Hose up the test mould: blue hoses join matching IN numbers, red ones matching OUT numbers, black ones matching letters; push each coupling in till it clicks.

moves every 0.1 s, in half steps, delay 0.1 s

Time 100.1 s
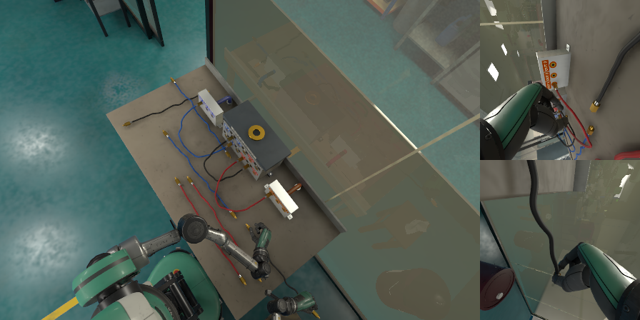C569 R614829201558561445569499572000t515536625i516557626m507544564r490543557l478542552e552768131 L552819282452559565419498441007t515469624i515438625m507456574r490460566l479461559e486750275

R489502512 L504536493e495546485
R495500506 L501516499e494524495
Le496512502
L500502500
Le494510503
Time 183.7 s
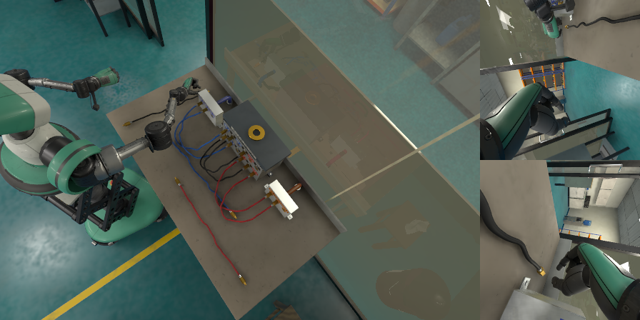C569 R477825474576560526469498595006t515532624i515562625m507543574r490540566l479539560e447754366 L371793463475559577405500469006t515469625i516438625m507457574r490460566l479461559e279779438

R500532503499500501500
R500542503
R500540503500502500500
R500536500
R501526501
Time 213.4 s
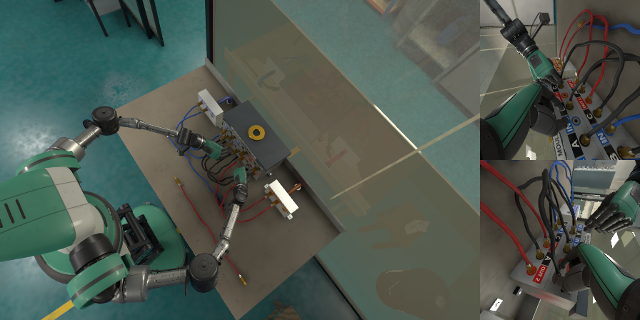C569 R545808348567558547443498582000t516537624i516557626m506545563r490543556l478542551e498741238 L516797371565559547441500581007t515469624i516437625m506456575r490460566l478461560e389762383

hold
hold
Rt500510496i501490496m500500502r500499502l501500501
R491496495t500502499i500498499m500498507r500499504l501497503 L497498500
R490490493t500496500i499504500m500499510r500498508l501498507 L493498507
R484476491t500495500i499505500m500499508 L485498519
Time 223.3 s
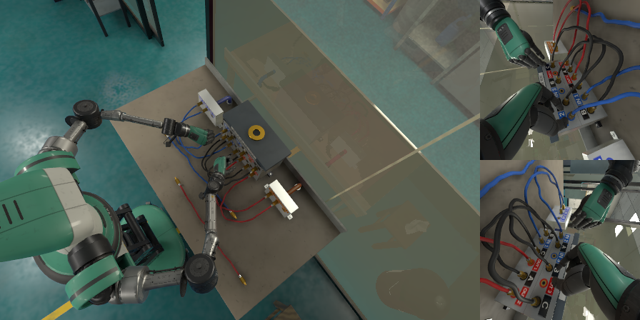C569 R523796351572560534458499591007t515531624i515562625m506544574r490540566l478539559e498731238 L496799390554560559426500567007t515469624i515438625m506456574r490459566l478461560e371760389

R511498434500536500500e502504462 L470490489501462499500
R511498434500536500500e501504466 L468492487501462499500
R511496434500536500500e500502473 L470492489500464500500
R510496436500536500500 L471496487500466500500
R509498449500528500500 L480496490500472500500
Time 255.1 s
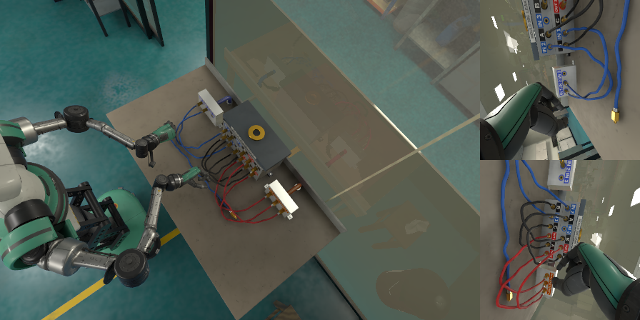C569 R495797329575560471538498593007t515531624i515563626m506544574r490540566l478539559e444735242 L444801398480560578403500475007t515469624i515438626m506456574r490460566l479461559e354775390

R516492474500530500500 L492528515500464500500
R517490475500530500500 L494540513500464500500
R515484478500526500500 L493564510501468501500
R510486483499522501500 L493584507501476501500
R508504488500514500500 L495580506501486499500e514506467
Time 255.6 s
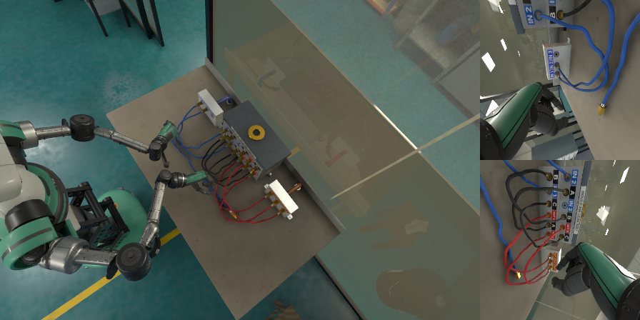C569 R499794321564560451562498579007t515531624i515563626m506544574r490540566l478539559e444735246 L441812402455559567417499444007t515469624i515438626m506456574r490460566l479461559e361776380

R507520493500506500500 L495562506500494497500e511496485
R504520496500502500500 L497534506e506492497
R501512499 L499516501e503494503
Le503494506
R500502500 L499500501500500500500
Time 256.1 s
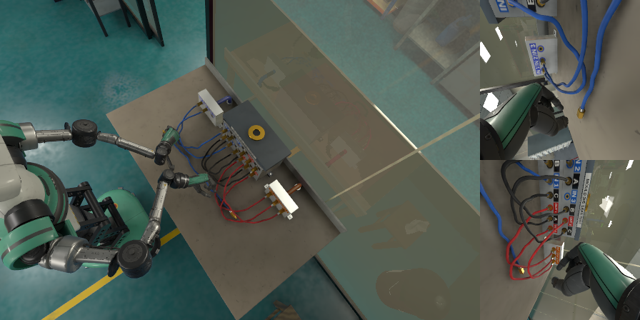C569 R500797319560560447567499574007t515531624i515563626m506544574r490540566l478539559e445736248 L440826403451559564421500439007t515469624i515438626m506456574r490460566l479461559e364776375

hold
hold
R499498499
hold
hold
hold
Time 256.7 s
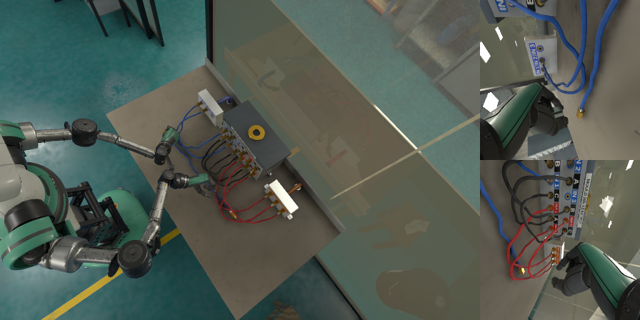C569 R500798319560560447567499574007t515531624i515563626m506544574r490540566l478539559e445736248 L440826403451559564421500439007t515469624i515438626m506456574r490460566l479461559e364775375

L500516500e506496497
L501532501499502501500e508494491
L501540501e508502485
L501538501e505508480
L500536500e505510480
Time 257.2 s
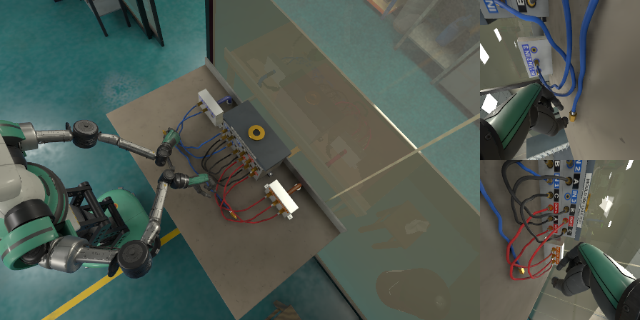C569 R500798319560560447567499574007t515531624i515563626m506544574r490540566l478539559e445736248 L440833403451559564421499439007t515469624i515438626m506456574r490460566l479461559e365775373

L499526501e501504484
L494518503
L492508509
L492504512
L495500509
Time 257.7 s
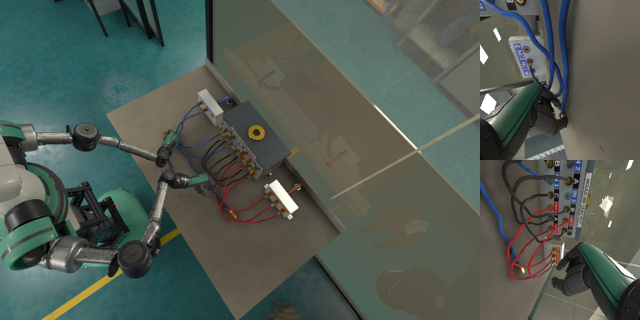C569 R500798319560560447567499574007t515531624i515563626m506544574r490540566l478539559e445736248 L439838404451559564420499439007t515469624i515438626m506456574r490460566l479461559e365776371

hold
hold
hold
Lt500496500i501506500
hold
Lt500499500i500502499
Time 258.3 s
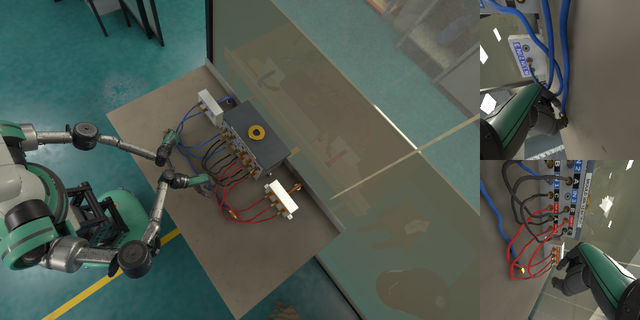C569 R500798319560560447567499574007t515531624i515563626m506544574r490540566l478539559e445736248 L439838405451559564420499439005t515468624i515439626m506456574r490460566l479461559e365777372

Lt500493498i501508497m500500499r500500499
Lt500492498i501509497m501500497r500500497l500500498
hold
Lt501494499i501506499m500500497r500500497l500500497
Lm500500497r500500497
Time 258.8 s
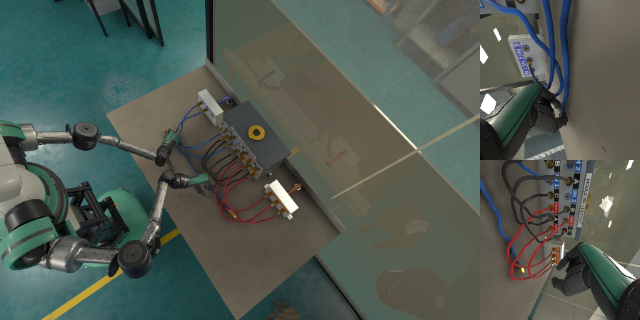C569 R500798319560560447567499574007t515531624i515563626m506544574r490540566l478539559e445736248 L439838405451559564420499439001t515465624i516443625m507456571r490460563l479461557e365777372

Lm500500497l500500498
Lt500493498i501507498m500500497r500500497l500499498
hold
L496492502t500492498m500500497r500499498l500499498
L489478503500502500500i501508498m500500497l500499498
L473458508r500499498
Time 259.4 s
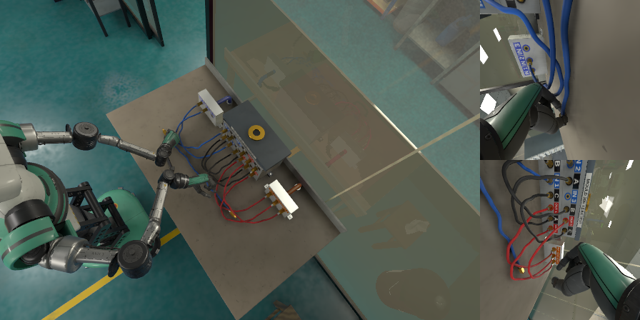C569 R500798319560560447567499574007t515531624i515563626m506544574r490540566l478539559e445736248 L439838405451559564420499439001t515465624i516444626m506456567r490460559l478460554e364777373

R497498503 L453436514500502500500t501491497m500500498
R496498504 L431434516499504501500t501488497i502510497r500499498l500500499
R495498506 L414448517499504501500t501487496i502512495
R495500506 L404470516501504501500t501486496i502513495m500499499r500499499e417494573
R493500507 L399488516501504501500t501484495i502515494r499499499l500499499e415494564
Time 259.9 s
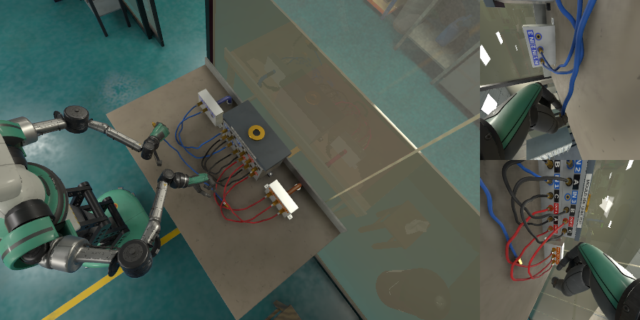C569 R500798320560560447567499574007t515531624i515563626m506544574r490540566l478539559e445736249 L425824409454560565418499443000t515465625i516444626m507456564r490458557l478459552e349776393

R493500507 L399502522500504503500i503516494
R492500512 L402506533499504501500
R489498515 L409504547499504501500
R485500519500502500500 L414504557500506503500t501484495r500499500
R481502526 L421502566501506501500
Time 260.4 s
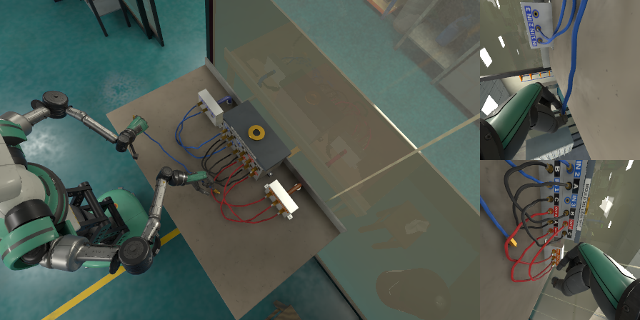C569 R498798323560560447567499574007t515531624i515563626m506544574r490540566l478539559e445737251 L399823417457560568415499447000t515464625i517444626m507454563r489457556l478458551e324774408

R477504531e500498535 L427502571500506500500e411460527
R472504537 L433500577500506500500
R467504545500502500500 L436500580499506501500
R458506559 L440500575499506501500
R447510573500502500500e488510581 L448498566500506500500
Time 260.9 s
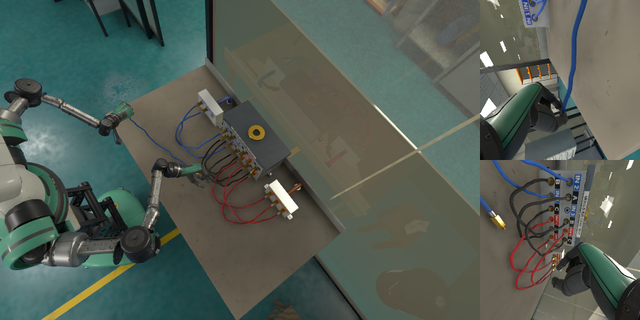C569 R492799332559560446568499573007t515531624i515563626m506544574r490540566l478539559e445737261 L380823437461559570412499452000t515464625i517443626m507454563r490457556l478458551e300764415

R440512581500502500500 L461498551500506500500
R440518581500502500500 L475500534
R444532576500502500500 L488502513500502500500
R448546572500502500500e464534581 L500500500
R455560562500502500500e460538574 L508502488
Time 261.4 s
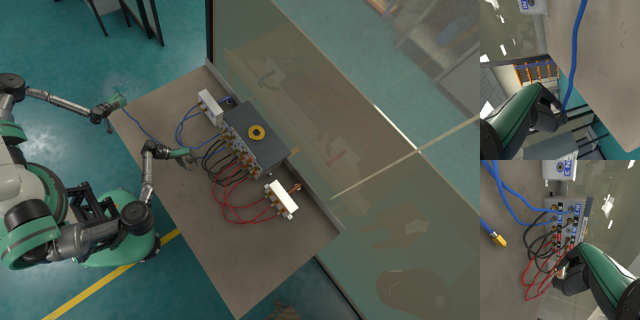C569 R477804353558560445570499572007t515531624i515563626m506544574r490540566l478539559e440743283 L371824449464560572410498456000t515464625i517443626m507454563r490457556l478458551e289758415

R464574548e458548564 L515506481
R475576534 L516506479
R484568521 L516506479
R492546509 L512504484
R497522503 L507502490
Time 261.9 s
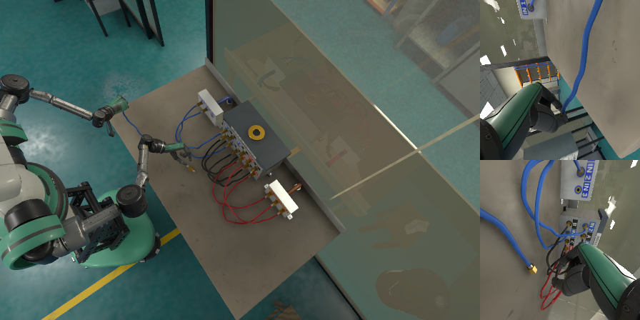C569 R468822365557560443571500571007t515531624i515563626m506544574r490540566l478539559e430755299 L374825445464559572410498456000t515464625i517443626m507454563r490457556l478458551e293761415

R500508500
hold
hold
hold
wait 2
R496516499500494500500
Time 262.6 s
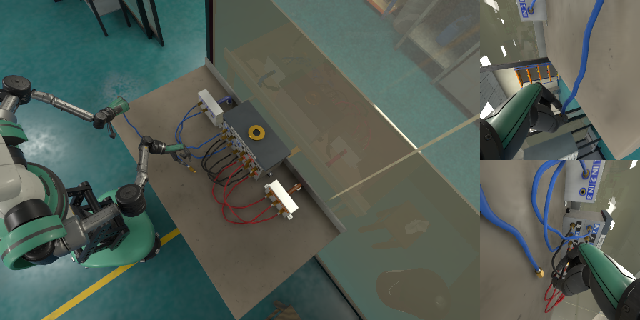C569 R468826365557560444571499571007t515531624i515563626m506544574r490540566l478539559e428757299 L375825444464559572410498456000t515464625i517443626m507454563r490457556l478458551e294761415

R491532498499486501500
R491540498499484501500
R494540497500488500500
R496536499500492500500
R500526500
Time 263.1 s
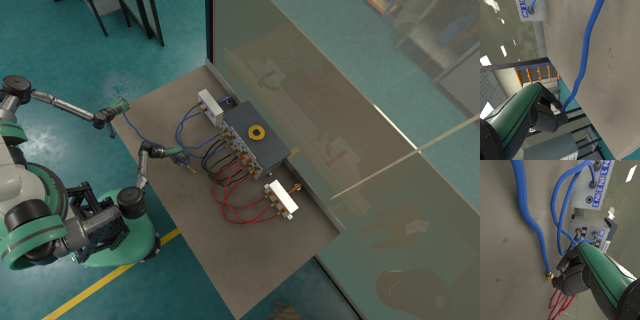C569 R467833365562560449563500577007t515531624i515563626m506544574r490540566l478539559e429760298 L375825444464559572410498456000t515464625i517443626m507454563r490457556l478458551e294761415

R507516495e499502501
R512510490
R514504488
R511500491 L501498499
R507500495
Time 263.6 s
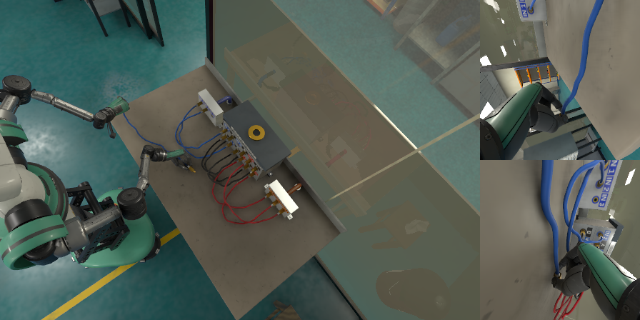C569 R468838364562560450562500578007t515531624i515563625m506544574r490540566l478539559e429762297 L375825444464559572410498456000t515464625i517443626m507454563r490457556l478458551e293761415

hold
hold
Rt500502500i500497500
Rt500505500i500495500
Ri501494500
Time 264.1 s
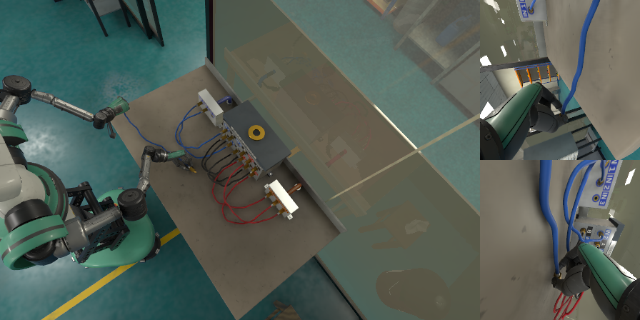C569 R469838363563560450562500578006t515531624i515562626m506544574r490540566l478539559e429762297 L375825444464559572410498456000t515464625i517443626m507454563r490457556l478458551e294761415

Rt500505500i501493500
Rt500504500i501492499
Rt500499500
Rt501505498i502492497r500500499
Rt501511496i502487495m500500497r500500497l501500498
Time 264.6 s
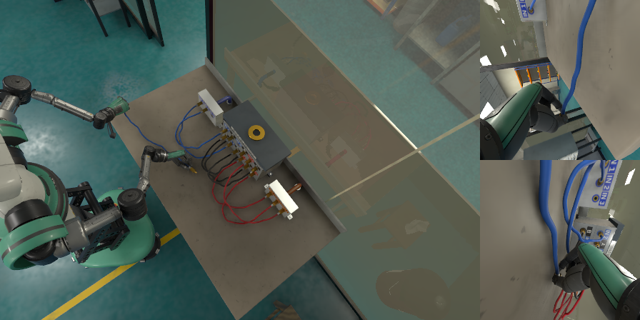C569 R469838363563560450562500578001t515535625i516558627m506544574r490540566l478539559e429762297 L375825444464559572410498456000t515464625i517443626m507454563r490457556l478458551e294761415

R499500499t502516494i503484494
R499500499i503483494m500500497r500500497l501501497
Rt501514495m500500497r500500497
Rm500500497l500500498
Rm500500497r500500497l500500498
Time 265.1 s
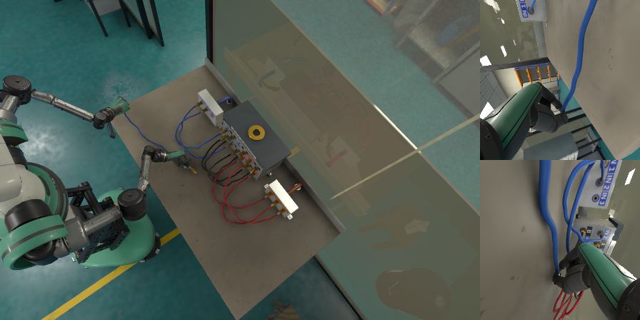C569 R469838363563560450562500578000t515536624i516557626m506544570r491540562l479540556e429762297 L375825444464559572410498456000t515464625i517443626m507454563r490457556l478458551e294761415

R499498499 L501496499
R496484499500498500500m500500497r499500497l500501498 L503482494500502500500
R493462499500496500500t501512496i502486495m500500497l500501498 L508464488500506500500
R484432491500486500500t500508498i501490497m500500497r500501498l500501498 L524444473500514500500
R472410483500476500500t500507498i501492497m500501498e547430451 L540430456500524500500e500476506
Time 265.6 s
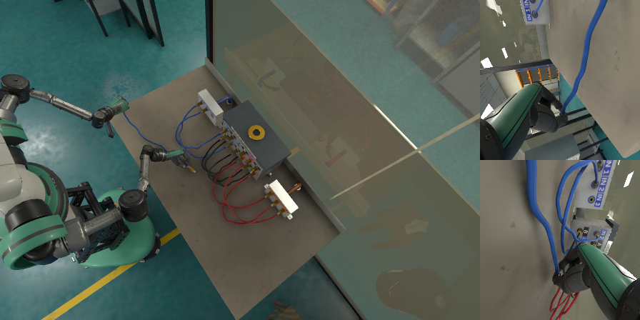C569 R468832363564560452560500580000t515536624i516556626m506544565r490540558l478541553e431759295 L377820442466559573409498459000t515464625i517443626m507454563r490457556l478458551e293760415

R466406475500472500500i502491497r500502499e545424441 L548430447501532499500
R465414471500468500500t501510497i502489496e538432434 L553440445500536500500
R464422468500466500500t501511497i502488496m500500499e532438429 L555450445500536500500
R466426469500466500500t501512496i502486495r500501499l500500499 L555454445500536500500
R466434469497466500500t501514496i502485495 L554462446500538500500
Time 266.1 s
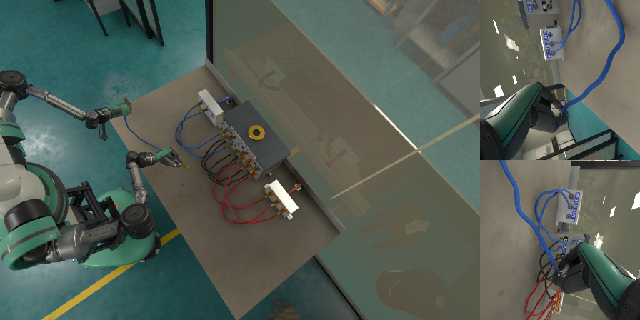C569 R459809357575560474534499594000t515536624i516557626m506545564r490542557l478542552e442741278 L391804428491559580401499489000t515464625i517443626m507454563r490457556l478458551e294755416

R469436469497466500500t501515495i502483493 L553462451500536500500
R475450474499472501500 L542470460500530500500
R482464481500480500500 L528480472500522500500
R490482491 L515492487499512499500
R497494497 L506498497
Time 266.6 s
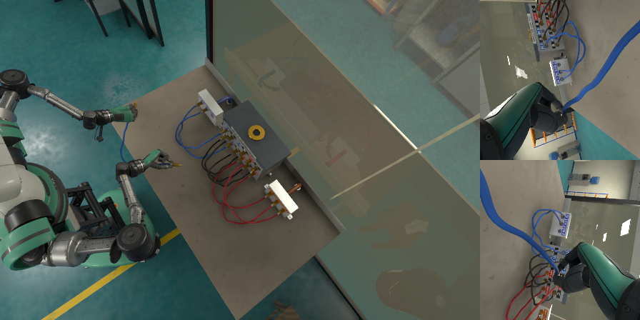C569 R452796351580560493509500600000t515536624i516556626m506545563r490543556l478542551e445731261 L403796417512559580401499516000t515464625i517443626m507454563r490457556l478458551e296754417

hold
hold
L499498499
L499498499
L499498499
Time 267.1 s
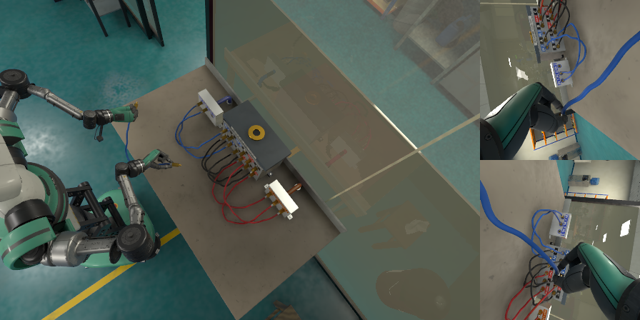C569 R452796351580560493509500600000t515536624i516556626m506545563r490543556l478542551e445731260 L403796417513559579401499517000t515464625i517443626m507454563r490457556l478458551e296754417

L499498499
hold
hold
hold
hold
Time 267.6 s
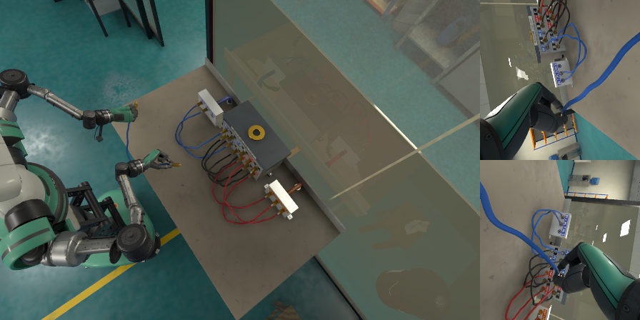C569 R452796351580560493509500600000t515536624i516556626m506545563r490543556l478542551e445731260 L403796417513559579401499517000t515464625i517443626m507454563r490457556l478458551e296754417

B504500500
B511500500
B520500500
B527501500
L506504505 B532501500
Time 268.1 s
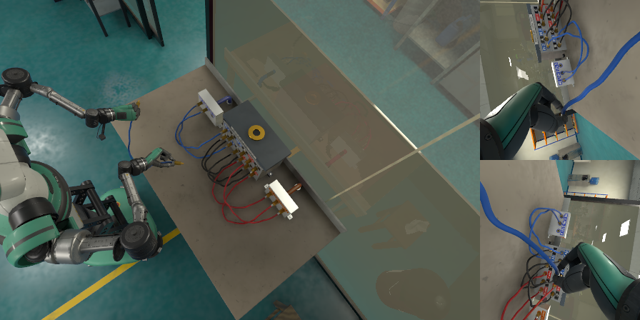C569 R456795354580560493509499600000t515536624i516556626m506545563r490543556l478542551e448731263 L407795419513559580401500517000t515464625i517443626m507454563r490457556l478458551e300754420

B535500500
B535500500
B532500500
B527500500
B520500500
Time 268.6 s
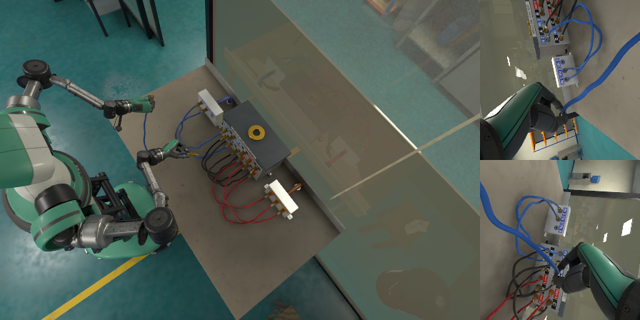C569 R471796365580560493509500600000t515536624i516556626m506545563r490543556l478542551e463731273 L423796431513560579401499517000t515464625i517443626m507454563r490457556l478458551e314754430

B511501500
hold
hold
hold
hold
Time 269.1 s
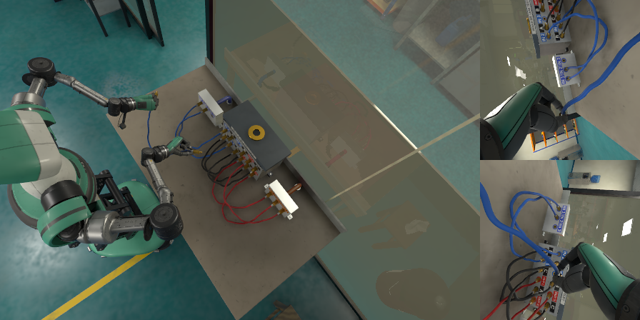C569 R474796367580560493509500600000t515536624i516556626m506545563r490543556l478542551e467731277 L425796433513559579401499517000t515464625i517443626m507454563r490457556l478458551e319754434

hold
hold
hold
hold
hold
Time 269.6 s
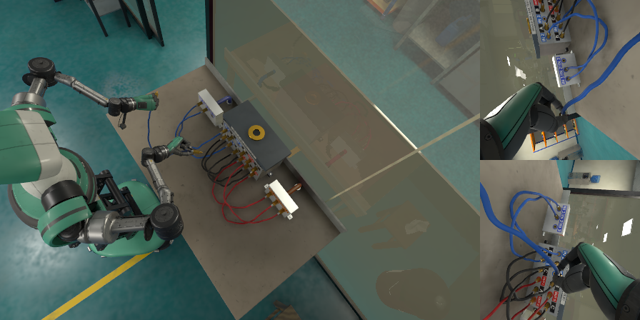C569 R474796368580560493509500600000t515536624i516556626m506545563r490543556l478542551e467731277 L426796433513559579401499517000t515464625i517443626m507454563r490457556l478458551e319754434

hold
hold
hold
R499502499500494500500 L507502490500506500500
R498504496500488500500 L513504477500514500500
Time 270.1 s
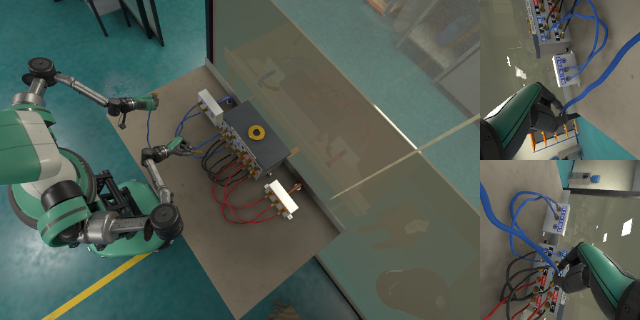C569 R474796368580560493509500600000t515536624i516556626m506545563r490543556l478542551e467731277 L426796433513559579402499517000t515464625i517443626m507454563r490457556l478458551e319754434

R501508493500478500500 L524508462500522500500
R501510493500470500500 L534510450500530500500
R502510491500468500500 L540512444500534500500
R504510493500466500500 L543510444500536500500
R504508496500466500500 L543508447500536500500
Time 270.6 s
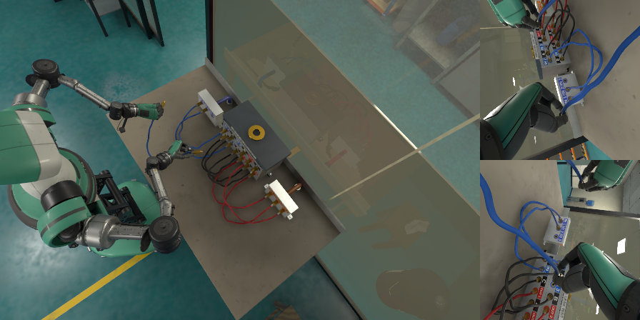C569 R474798367579560512485500599000t515536624i516556626m506545563r490543556l478542551e467732267 L435799421533559574409499541000t515464625i517443626m507454563r490457556l478458551e322756434

R507506498499466501500 L546506450500536500500
R511504499499466501500 L549502452500536500500e533496503
R517502502501468501500e493504464 L552502455499536499500e538492502
R523502507501468501500e494504473 L561504463499536499500
R530504514499468501500 L570512474500534500500
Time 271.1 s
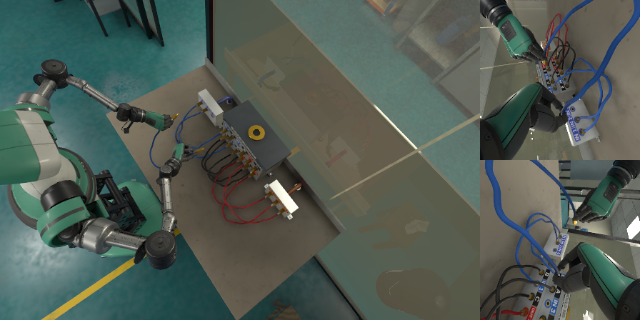C569 R477800368571560536455499589000t515536624i516556626m506545563r490543556l478542551e465732255 L449800407555559559428499569000t515464625i517443626m507454563r490457556l478458551e330757434

R539506522500476500500 L576524499500524500500
R544512532500484500500 L576540523499514499500
R544516535 L573550539499508499500
R544518535 L567554548
R544518535 L563556552
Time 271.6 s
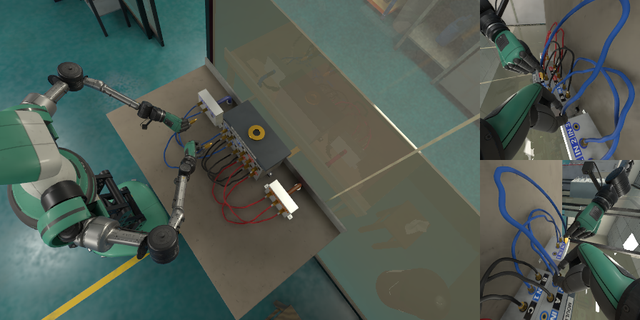C569 R488803375564560547441500581000t515536624i516556626m506545563r490543556l478542551e466732259 L469810410565559548440500580000t515464625i517443626m507454563r490457556l478458551e346757432

R541518532 L560554549
R535514527 L552544541
R526510519 L538532532
R515504511 L522518520
R504500504 L509506508
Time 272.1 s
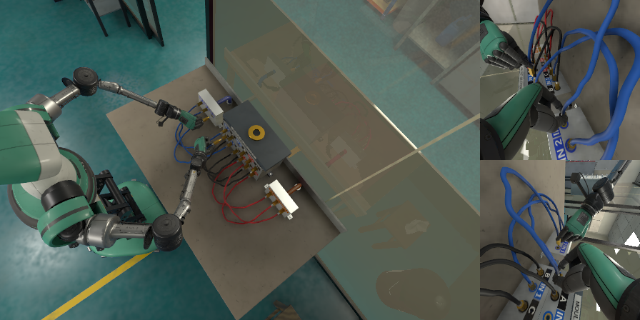C569 R498807383564560547441500581000t515536624i516556626m506545563r490543556l478542551e467736269 L484822420565559548440500580000t515464625i517443626m507454563r490457556l478458551e362756426

R500500500
L499500501
hold
hold
R500498500
hold
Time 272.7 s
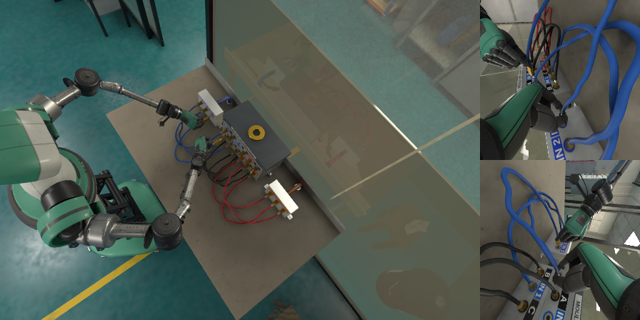C569 R498807383565560547441500581000t515536624i516556626m506545563r490543556l478542551e468737270 L484822421565559548440500580000t515464625i517443626m507454563r490457556l478458551e364756425

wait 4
L500500500
hold
hold
hold
L506498500
L511496499501498501500
L511496502
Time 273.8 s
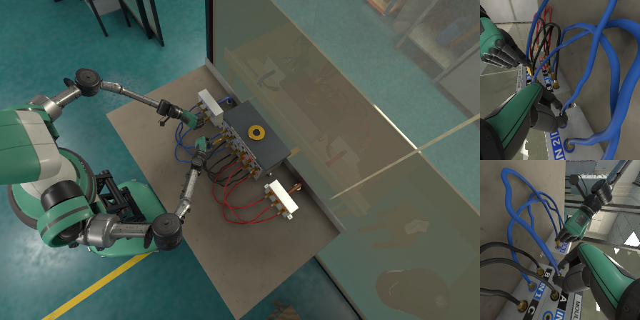C569 R498807383565560547441500581000t515536624i516556626m506545563r490543556l478542551e468737270 L485822421564559548440500580000t515464625i517443626m507454563r490457556l478458551e365755425

L509496505
L505498507
L500500506
L500500506
L503500506
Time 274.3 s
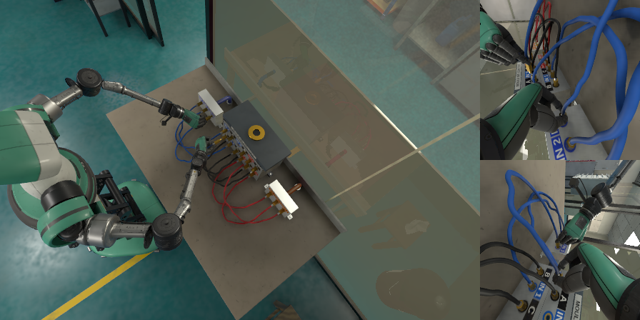C569 R498807383565560547441500581000t515536624i516556626m506545563r490543556l478542551e468737270 L487822422564559549439499580000t515464625i517443626m507454563r490457556l478458551e367754424

L506500505
L510498507
R500500500 L512498511
L512498514
hold
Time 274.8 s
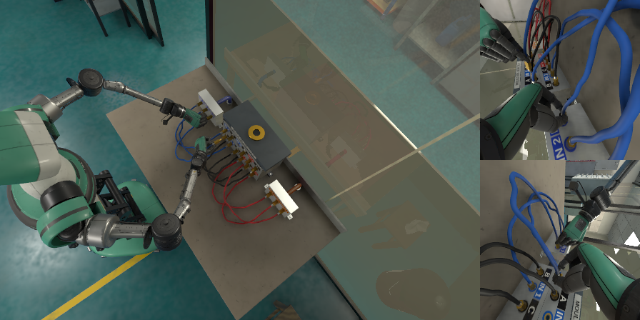C569 R498807383565560547441500581000t515536624i516556626m506545563r490543556l478542551e467737270 L488823423564560549440499580000t516464625i517444626m507454563r490457556l478458551e370752423

hold
hold
L509500519
L514500529
L519496536500498500500
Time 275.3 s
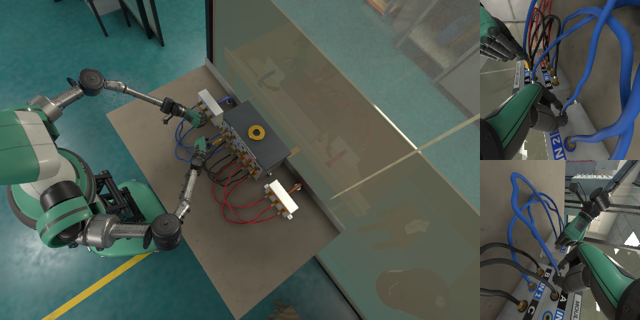C569 R498807383565560547441500581000t515536624i516556626m506545563r490543556l478542551e467737270 L489823424564560548440499580000t516464625i517444626m507454563r490457556l478458551e372750422

L519498536
L519496539
L517498537
L510500525
L503500511
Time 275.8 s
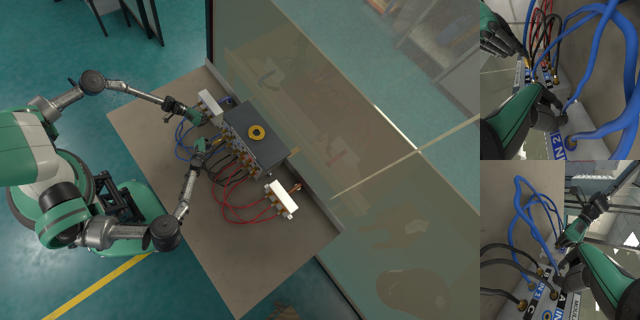C569 R497807382565560547441500581000t515536624i516556626m506545563r490543556l478542551e467737269 L489822425564561547441500581000t517464625i518444626m507454563r490457556l478458551e376747419

L497502500
L494500492
L494500492
hold
hold
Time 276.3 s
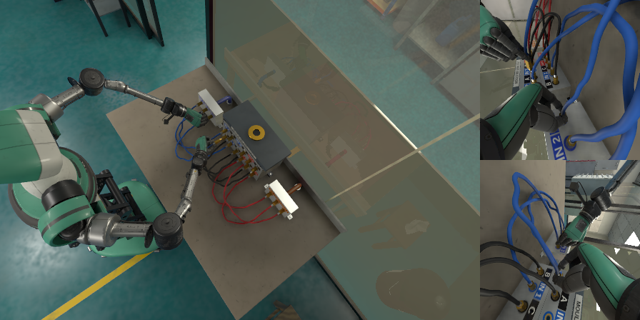C569 R499807383564560547441500581000t515536624i516556626m506545563r490543556l478542551e468737270 L489823424563560549439499579000t515464625i517444626m507455563r490457556l478458551e371751423

hold
L494498495
R499496499 Lt501489496i501511496m500501502r500501502l501501502
R499490499 L491490492t501498498i500502498m500501504r500501503
R499482499 L488476489t500504499i499495499m500501506r500502508l501503507
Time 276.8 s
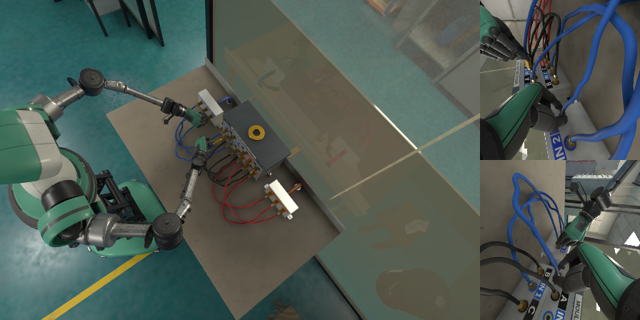C569 R498807383564560547441500581000t515536624i516556626m506545563r490543556l478542551e468736270 L489822424563560549439499579000t514464625i516443626m507455564r490457557l478458552e371751423

R496472499 L482448484t501504500i500495500m500501508r500502507l500502504
R497466500 L476426481i499494501
R500470500 L475416480m500501504r500501503l500500502
R503478497t501513496i502485495 L476418476m500500502r500500502
R514484488t501508498i502490497 L488422465
